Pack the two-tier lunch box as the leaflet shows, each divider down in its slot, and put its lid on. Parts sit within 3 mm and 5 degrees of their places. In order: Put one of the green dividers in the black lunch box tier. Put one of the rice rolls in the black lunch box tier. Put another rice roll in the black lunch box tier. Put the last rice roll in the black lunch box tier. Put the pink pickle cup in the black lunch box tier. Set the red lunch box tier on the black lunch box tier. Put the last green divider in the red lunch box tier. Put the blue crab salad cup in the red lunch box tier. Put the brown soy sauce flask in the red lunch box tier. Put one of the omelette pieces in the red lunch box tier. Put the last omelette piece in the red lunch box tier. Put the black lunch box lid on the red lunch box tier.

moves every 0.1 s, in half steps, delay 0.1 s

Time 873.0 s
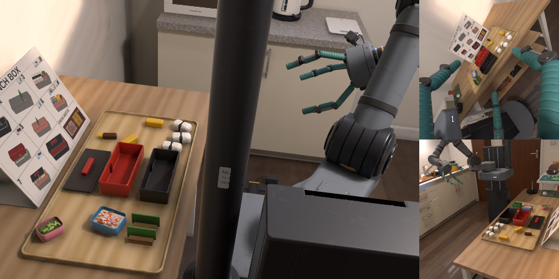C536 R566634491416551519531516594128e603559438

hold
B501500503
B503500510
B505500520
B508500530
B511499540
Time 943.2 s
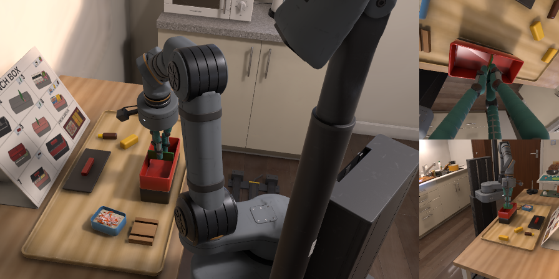C536 R478685475501598519418490556009e501589413

R502504507480500500500
R500504508476500502500
R500504508480500503500
R502506507486500503500
R500504503492500503500
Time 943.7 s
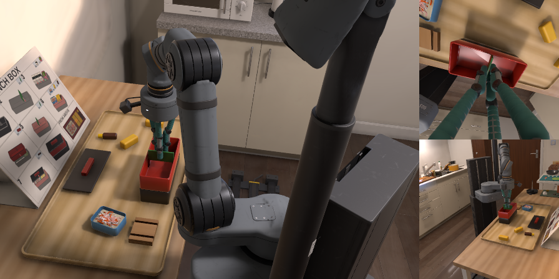C536 R479687477500600501418499557009e499591425

hold
hold
R500514500501500499500
R500526500
R500528500
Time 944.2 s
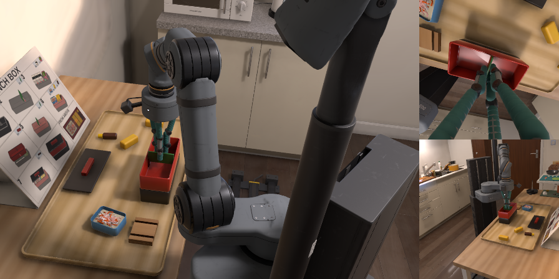C536 R478690477500600500418500557009e499592427

R500522500500500500510
R500512500
R500504500
hold
hold
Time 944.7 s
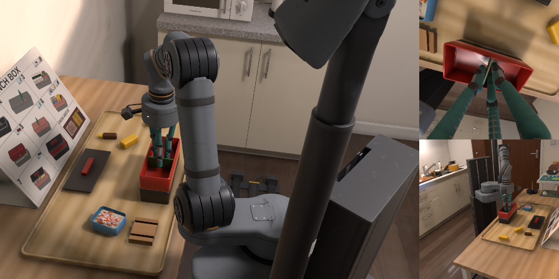C536 R478693477500600500418500557019e498593428

hold
R500482500
R500464500
R500450500
R500448497500502500540
R490462485500504500540
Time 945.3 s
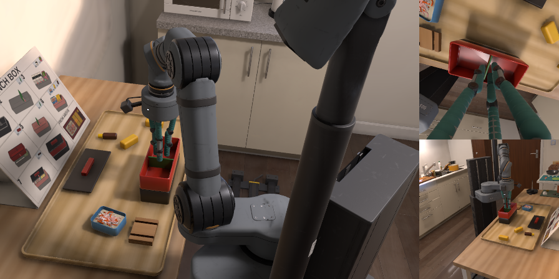C536 R478684477500600500418500558019e500590425

R480482464499506499540
R462498438499508499540
R452508420500510500540
R447510410500512500540
R447510408500512500540
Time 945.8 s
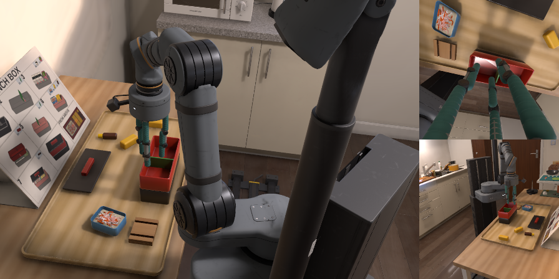C536 R471681465500600500422500563050e499589416

R446510409500512500540
R446510409500512500537
R446510409499512501500
R447514410499512501500
R452524420499512501500
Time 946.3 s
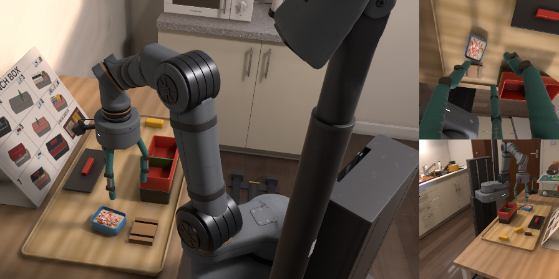C536 R456684440500600500430500571095e497589402

R458536431499512501500e477514472
R474538458
R490532482500502500500
R499520499
hold
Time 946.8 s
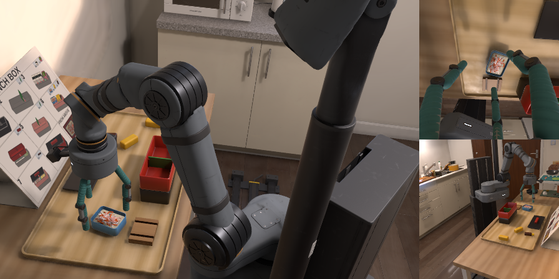C536 R447693425501600500436500577105e492592397

hold
hold
R500512500
R501524499500500503500
R501532499
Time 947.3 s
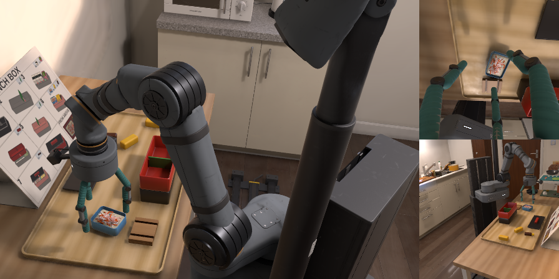C536 R447695425500600500436500577105e491592397

R501534499
R500530500
R500522500
R500510500
hold
